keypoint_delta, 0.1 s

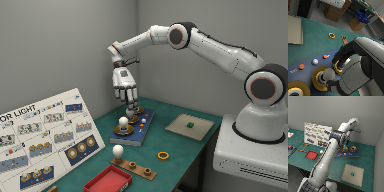R -80 462 1028, 1 100 0, 33 -1 -94, 54, tips 21 28 176, 33 104 178, 9 104 178, -14 57 93, -31 55 85. Base. Camera 594, 0 37 93, 100 1 0

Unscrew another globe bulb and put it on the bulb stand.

R501515501499500503502500495t500500500i500500500m500500500r500500499l501500499 B500500500
